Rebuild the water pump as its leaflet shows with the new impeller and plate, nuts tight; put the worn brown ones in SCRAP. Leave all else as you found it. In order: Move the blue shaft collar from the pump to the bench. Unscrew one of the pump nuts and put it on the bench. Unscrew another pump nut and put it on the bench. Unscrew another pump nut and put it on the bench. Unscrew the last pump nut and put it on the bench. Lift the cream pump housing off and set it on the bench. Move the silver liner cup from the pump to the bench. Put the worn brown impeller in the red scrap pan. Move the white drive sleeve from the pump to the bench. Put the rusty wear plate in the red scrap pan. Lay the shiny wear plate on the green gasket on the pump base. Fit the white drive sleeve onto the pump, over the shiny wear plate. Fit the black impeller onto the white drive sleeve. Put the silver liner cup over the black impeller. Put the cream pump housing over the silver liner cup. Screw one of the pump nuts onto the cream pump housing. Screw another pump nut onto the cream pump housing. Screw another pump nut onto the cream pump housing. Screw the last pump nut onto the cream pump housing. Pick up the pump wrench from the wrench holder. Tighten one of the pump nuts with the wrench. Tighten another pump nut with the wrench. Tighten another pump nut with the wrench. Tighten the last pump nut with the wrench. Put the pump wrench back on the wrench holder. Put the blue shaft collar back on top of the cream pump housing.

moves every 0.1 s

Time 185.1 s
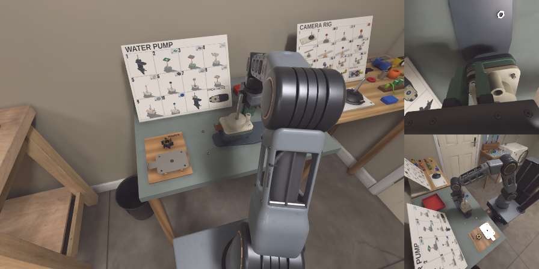C548 R544624387497600497527498404010e538546309 E486549

R500500501500500500500
hold
R499500501500496500500
R498500503501476500500
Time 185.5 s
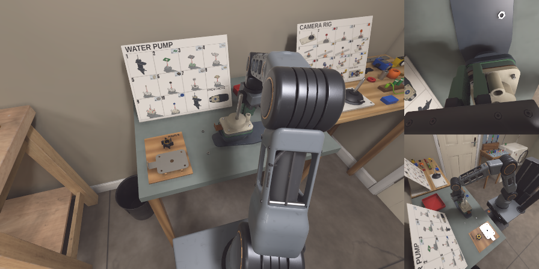C548 R544624387498600497533498406009e538546309 E486549

R497500505502455501500
R495500506502444502500
R494500505501443502500
R495500503501454501500
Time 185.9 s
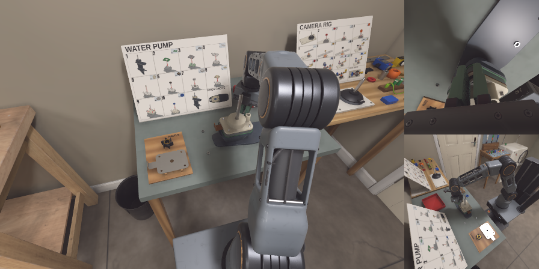C548 R542624389498600497590500456009e537547311 E486549

R496500502501468501510
R498500501501483501506
hold
hold
